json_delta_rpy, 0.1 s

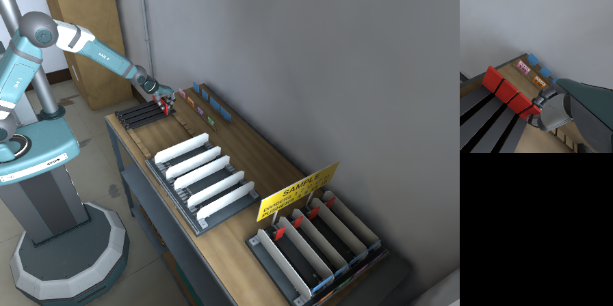R 28 601 70, -1 0 -100, -1 100 0, 6, tips 15 36 124, 24 57 125, 7 57 125. Base. Camera 1076 124 948, -53 45 -72, 59 81 7

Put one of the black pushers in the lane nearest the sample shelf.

{"arm": {"grip": 0.00, "thumb": {"thumb_x": 0.1, "thumb_y": 1.4, "thumb_z": 0.0}, "index": {"index_x": 0.1, "index_y": -1.4, "index_z": 0.1}, "middle": {"middle_x": 0.0, "middle_y": -1.1, "middle_z": 0.1}}}
